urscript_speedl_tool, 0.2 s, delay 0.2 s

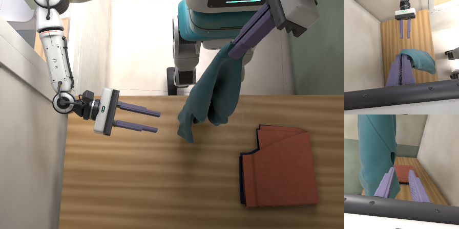R -51 872 204, 96 21 -16, -17 1 -99, 37. L 128 551 276, -45 85 -26, -4 28 96, 3. Base. Camera 1193, 0 97 25, 100 0 0

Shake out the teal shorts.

speedl(in_tool([0.000, 0.000, 0.000, 0.00, 0.00, 0.00]), a=5) # right
rq_move(182) # right
speedl(in_tool([0.004, -0.016, 0.002, 0.03, 0.00, -1.27]), a=5) # left
rq_move(249) # left
set_base([0.000, 0.000, 0.00])
